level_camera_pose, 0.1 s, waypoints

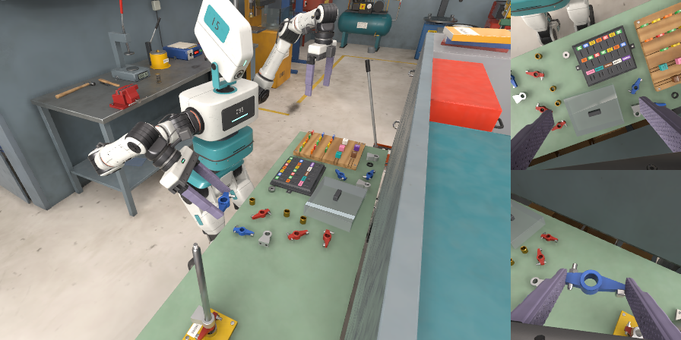R -93 540 614, 69 72 -7, -11 1 -99, 86. L 243 417 1145, 0 100 0, 64 0 77, 128. Base. Camera 917, 0 58 82, 100 0 0
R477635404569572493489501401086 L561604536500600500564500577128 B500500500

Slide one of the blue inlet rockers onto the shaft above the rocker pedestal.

R475631397569572488482500402076
